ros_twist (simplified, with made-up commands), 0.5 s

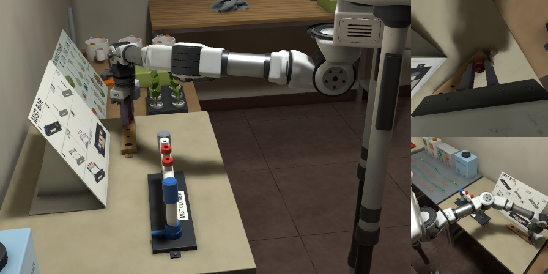R 877 -178 32, 0 0 -100, -14 -99 0, 24. Base. Camera 206 1382 803, 23 -86 -45, -97 -24 -3

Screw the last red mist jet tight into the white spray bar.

twist: {linear: {x: -0.067, y: 0.101, z: 0.097}, angular: {x: 0.00, y: 0.00, z: 0.83}}
gripper: {position: 0.020}
cmd_vel: {linear: {x: 0.000, y: 0.000}, angular: {z: 0.000}}
